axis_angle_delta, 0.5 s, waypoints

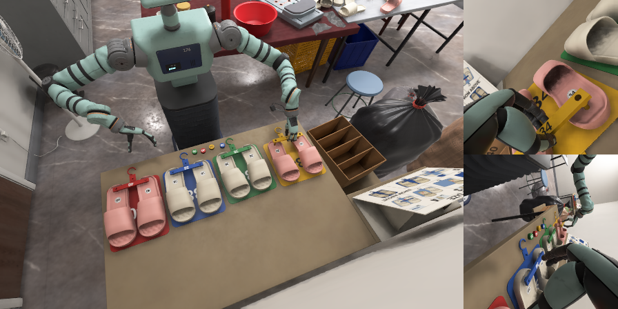R 399 -259 926, 54 1 -84, -1 100 0, 81, tips 12 -13 102, 18 92 103, 4 92 104. L 510 393 858, 0 -1 -100, -100 0 0, 13, tips 12 -25 104, 18 -50 106, 3 -51 105. Base. Camera 988 -51 1715, -48 16 -86, 31 95 0

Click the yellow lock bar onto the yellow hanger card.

right rotation: 1.00 -0.07 0.02 0.1; thumb: 0.0 0.0 0.0; index: 0.0 -0.1 0.0; middle: 0.0 0.0 0.0
left position: 0.0 0.1 -1.6; rotation: -0.36 -0.05 0.93 1.5; gripper: 0.0; thumb: 0.1 -1.2 -0.3; index: -0.1 0.7 -0.3; middle: 0.0 0.5 -0.2
base: 0.0 0.0 0.0
